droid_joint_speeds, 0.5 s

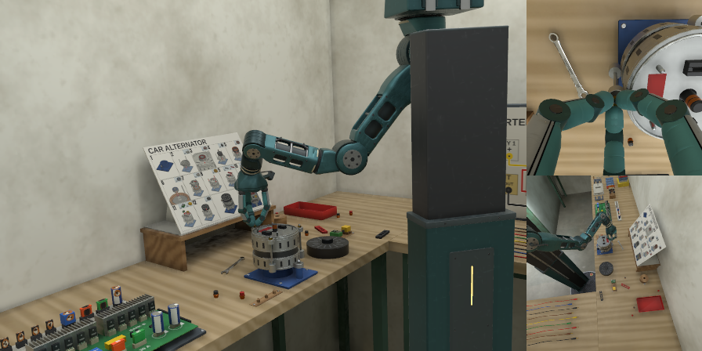R joints -85 31 78 -38 -96 -113, 193 476 153, -1 -1 -100, -99 -16 1, 4, tips 0 -10 152, 10 6 153, -9 5 153. Torso joints 821. Base. Camera -1273 674 552, 97 -16 -18, -17 -98 -6

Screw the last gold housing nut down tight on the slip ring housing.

[0.16, -0.24, 0.33, 0.79, 0.66, -1.45, 0.98, 0.000, 0.000, 0.000, 0.006, 0.001, 0.002, -0.007, 0.004, 0.003, 0.000, -0.001, 0.000, 0.004]
